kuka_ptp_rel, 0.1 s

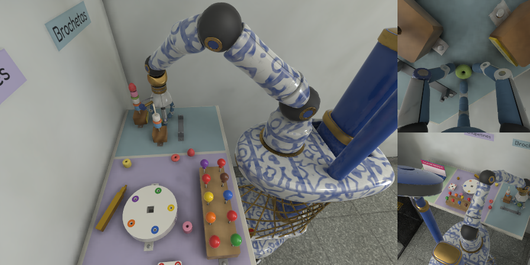R joints -5 46 -41 96 37 52 26, 514 -200 16, 0 0 -100, 22 -97 0, 40, tips 0 -27 146, 24 14 146, -25 15 146. Torso joints 519. Base. Camera 398 449 576, -5 -70 -71, -100 6 0

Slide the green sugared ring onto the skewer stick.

GRIP(32.7)
SET_thumb({thumb_x 0.0, thumb_y 1.2, thumb_z 0.0})
SET_index({index_x -1.1, index_y -1.1, index_z 0.0})
